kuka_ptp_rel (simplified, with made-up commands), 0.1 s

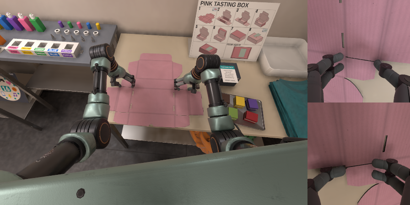R joints 17 7 93 19 -100 -77, 537 -227 8, 16 22 -96, 13 96 24, 45, tips 0 -32 130, 12 30 130, -12 30 130. L joints 34 -12 69 4 -100 -94, 594 84 26, 3 -24 -97, 19 95 -23, 59, tips 0 39 145, 12 -38 147, -12 -37 146. Torso joints 700. Base. Camera 118 -9 644, 49 -6 -87, -13 -99 0

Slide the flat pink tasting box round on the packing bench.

R: PTP_REL {A1 0.01, A2 0.00, A3 0.04, A4 0.12, A5 -0.75, A6 -0.06}
R: GRIP(47.0)
L: PTP_REL {A1 -0.49, A2 -0.09, A3 0.77, A4 -0.11, A5 -0.36, A6 -0.49}
L: GRIP(60.8)
L: SET_thumb({thumb_x 0.0, thumb_y 1.0, thumb_z -1.1})
